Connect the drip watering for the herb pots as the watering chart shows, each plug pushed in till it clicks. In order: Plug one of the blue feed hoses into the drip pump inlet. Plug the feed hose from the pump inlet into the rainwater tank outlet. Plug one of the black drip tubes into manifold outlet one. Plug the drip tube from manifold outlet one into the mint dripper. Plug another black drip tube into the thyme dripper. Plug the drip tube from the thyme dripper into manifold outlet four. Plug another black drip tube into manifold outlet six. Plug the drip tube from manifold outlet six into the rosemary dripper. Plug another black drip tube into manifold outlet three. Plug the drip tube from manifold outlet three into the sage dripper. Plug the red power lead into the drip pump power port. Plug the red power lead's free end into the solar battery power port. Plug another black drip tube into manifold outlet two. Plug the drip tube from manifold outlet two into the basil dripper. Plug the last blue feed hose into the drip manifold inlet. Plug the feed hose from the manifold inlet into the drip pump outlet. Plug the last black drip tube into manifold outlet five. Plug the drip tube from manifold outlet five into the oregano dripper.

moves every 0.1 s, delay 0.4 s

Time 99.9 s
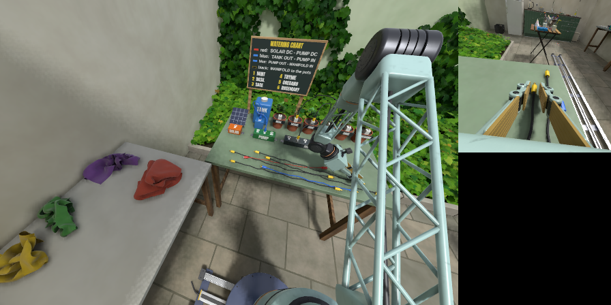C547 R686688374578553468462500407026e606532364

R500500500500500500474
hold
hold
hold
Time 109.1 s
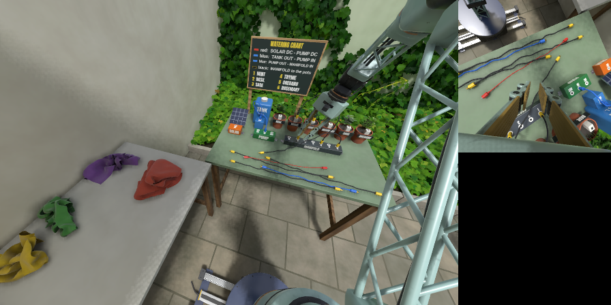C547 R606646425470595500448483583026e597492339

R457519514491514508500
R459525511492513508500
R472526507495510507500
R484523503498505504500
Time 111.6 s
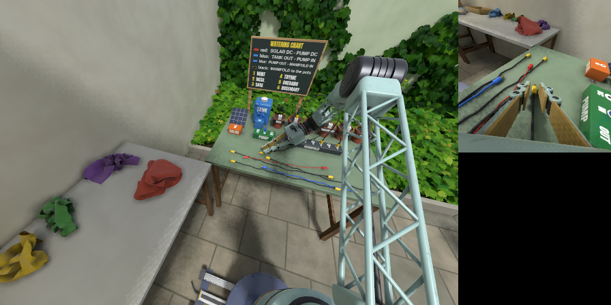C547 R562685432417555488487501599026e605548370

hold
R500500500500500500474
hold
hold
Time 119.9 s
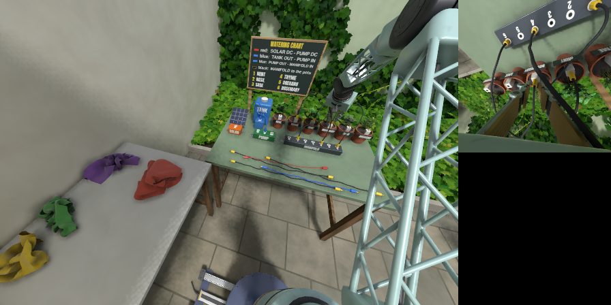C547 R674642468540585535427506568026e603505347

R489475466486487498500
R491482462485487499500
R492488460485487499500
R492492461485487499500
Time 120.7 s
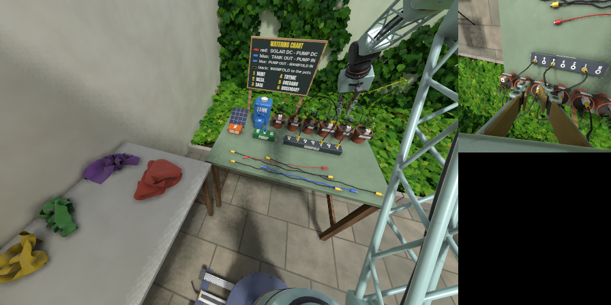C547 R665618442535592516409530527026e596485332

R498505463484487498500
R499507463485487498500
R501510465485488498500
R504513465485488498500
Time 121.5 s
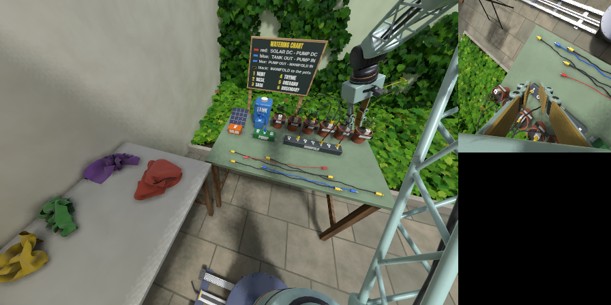C547 R663619412540592496410538479026e593477324

R508523470485487498500
R509524470486487497500
R510525471486487497500
R510527471486487497500
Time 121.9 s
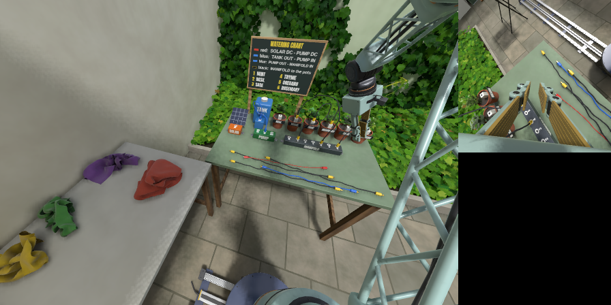C547 R666629397545588485419533452026e594479326

R511528471486487498500
R513529471486487498500
R514532471486487497500
R515535473487487497500
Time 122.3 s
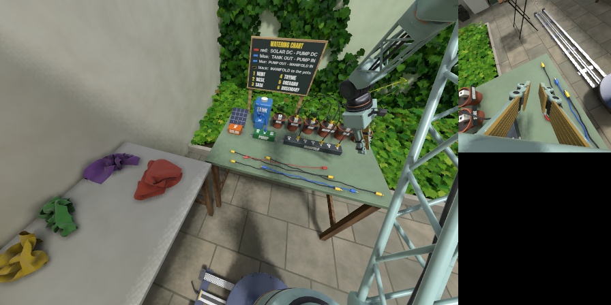C547 R671640384552582477432524431026e596483330

R515539474487487497500
R514541477488488498500
R510535486492492498500
R506525493496496499500
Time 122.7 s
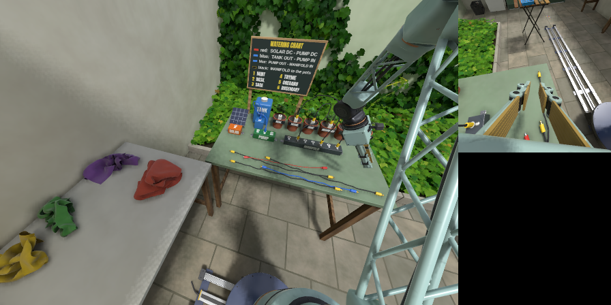C547 R677653372559576473448510415026e601491335

R503515498
R502509499
R501504499
R501503500
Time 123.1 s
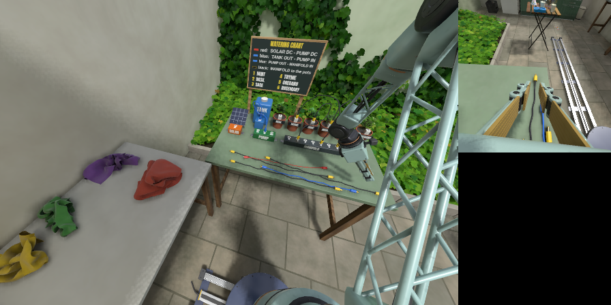C547 R682668365565571471459500409026e606501343

hold
hold
hold
R509506495499500497500
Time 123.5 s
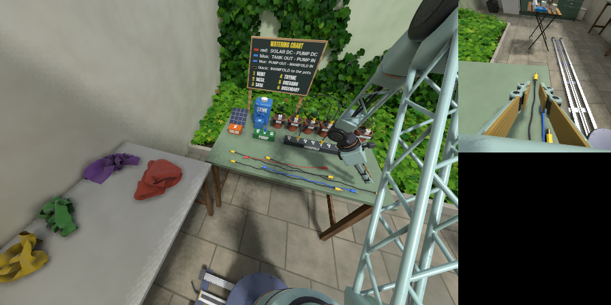C547 R682671365565571471460500409026e607504344

R519513490497500494500
R529521486496499491500
R532523484496499488500
R529524486496499488500
R524524489496499490500
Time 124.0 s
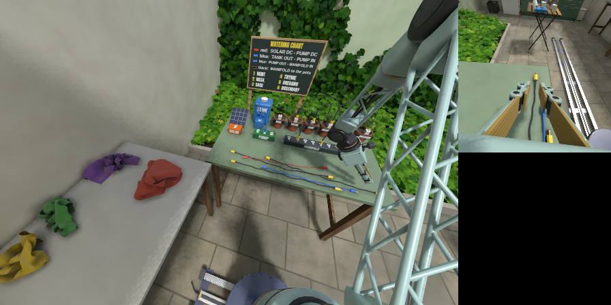C547 R685672364566569471459500409026e610508346

R515520492497499493500
R508517496
R503511499
R502507500
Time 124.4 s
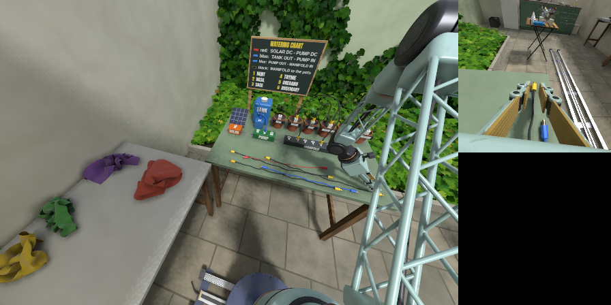C547 R697682358575557467460500409026e618524353

hold
hold
hold
R500500500500500500474
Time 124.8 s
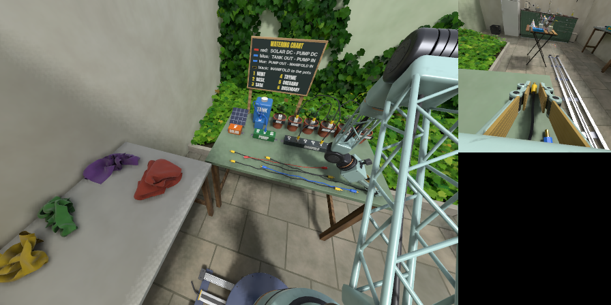C547 R701688356578553466460500408026e620530356

hold
hold
hold
hold
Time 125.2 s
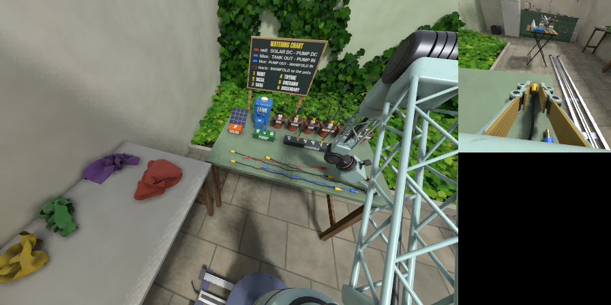C547 R701689356578553466460500408026e621531356

hold
hold
hold
R498489502500502502500
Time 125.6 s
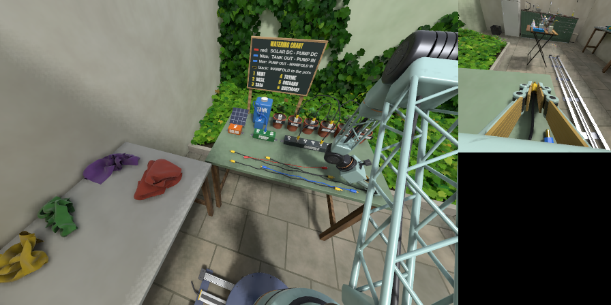C547 R701689356578553466460500408014e621531356

R494477505500504504500
R481472511500508508500
R469474516499511511500
R461479519500513514500
R459485518501514515500
R460488517503513515500
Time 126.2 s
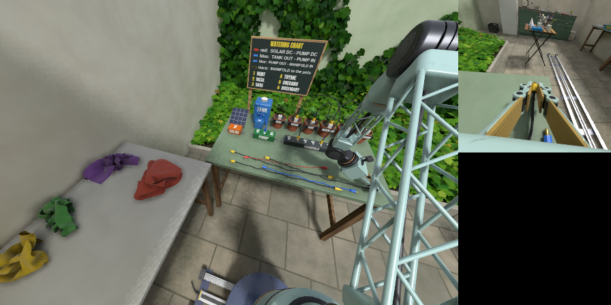C547 R699683357575556464457499410014e619526354

R461490516504513515500
R462490514506512516500
R463490514507512516500
R463490513508512516500
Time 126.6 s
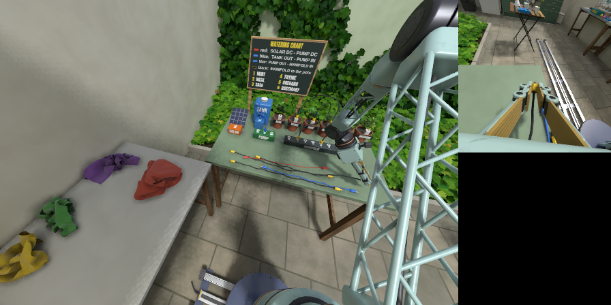C547 R683674365556568453443490418014e611515351

R463490512509511516500
R464490511511511515500
R464490510512511514500
R463491510513511514500
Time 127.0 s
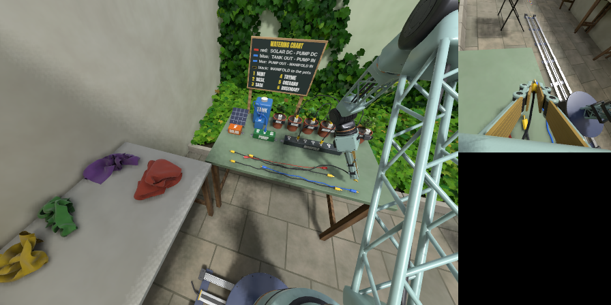C547 R664669372531583453432484428014e608506346

R462491510513510513500
R463490512514510512500
R465491516514510512500
R472492524515510511500
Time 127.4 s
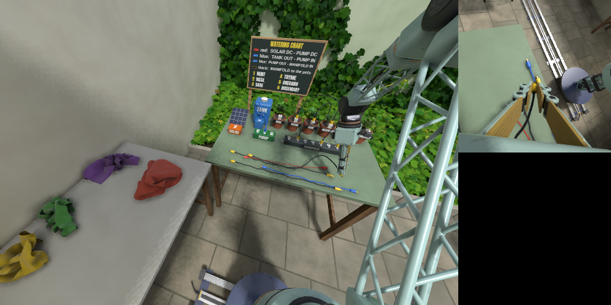C547 R650666376512592462427483434014e607499341

R481493532516510510500
R494495537516510509500
R506496541517510508500
R514498543517510507500
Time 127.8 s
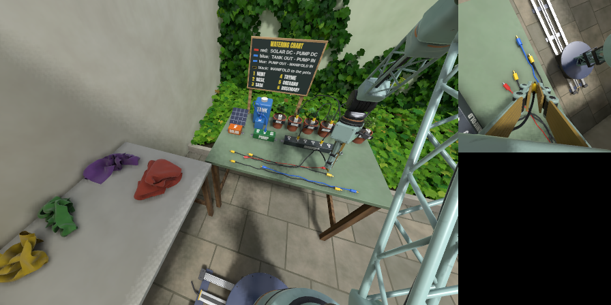C547 R635662383495598480420484441014e606490332

R518498543518511505500
R520500543518511503500
R519499543518511502500
R519499544517510501500
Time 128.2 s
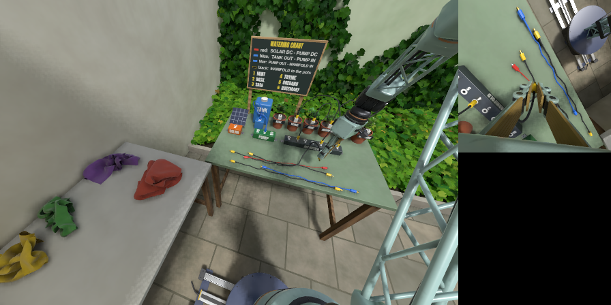C547 R634659402483598505414487451014e611488329

R518500545516510501500
R517502545515510501500
R517506544514510500500
R515513542513509499500
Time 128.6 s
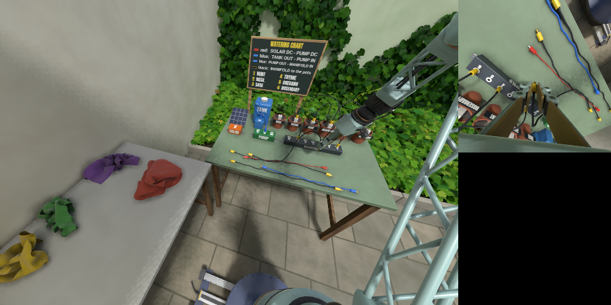C547 R641659418481595526408493461014e615491328

R511522538511508499500
R505523525508506499500
R501519512
R500513504
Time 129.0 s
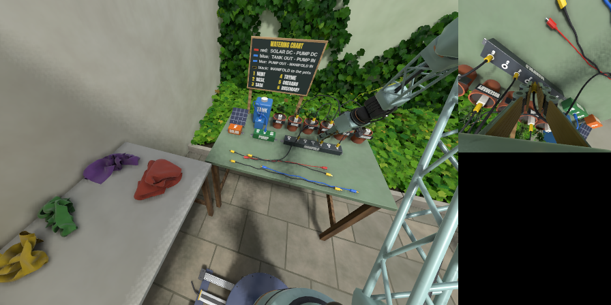C547 R649662439486588546403498474014e620499334

R500508503
R499504501
R499502500
R500502500
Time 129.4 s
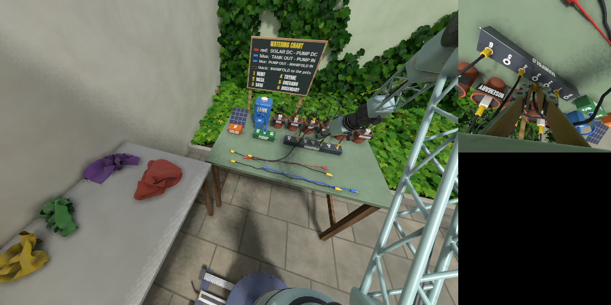C547 R650670446489584553402500479014e622506339

hold
hold
hold
hold
